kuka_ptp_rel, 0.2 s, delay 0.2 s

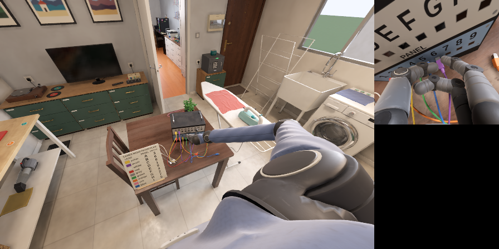R joints 30 61 -68 100 -7 -53 -141, 766 -509 822, 64 -27 -72, -66 -68 -33, 0, tips 0 -7 167, 15 18 178, -15 -25 119. Torso joints 917. Base. Camera 124 -53 1737, 61 -39 -69, -54 -84 0

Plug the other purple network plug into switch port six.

PTP_REL {A1 0.01, A2 -0.01, A3 0.11, A4 -0.17, A5 -0.26, A6 0.40, A7 0.19}
